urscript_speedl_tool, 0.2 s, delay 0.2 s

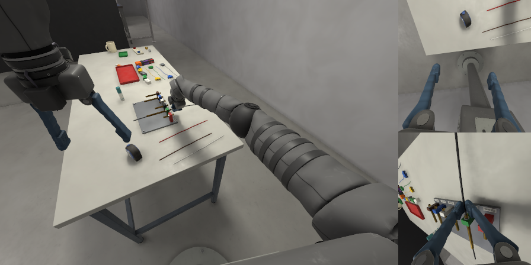R -140 524 709, -26 82 51, 36 57 -73, 4. L -242 263 235, 0 100 0, 99 0 17, 124. Camera 1428, 0 72 70, 100 0 0

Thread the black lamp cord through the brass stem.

speedl(in_tool([0.000, 0.000, -0.006, 0.00, 0.00, 0.00]), a=5) # right
rq_move(208) # right
speedl(in_tool([0.000, 0.000, 0.000, 0.00, 0.00, 0.00]), a=5) # left
rq_move(0) # left
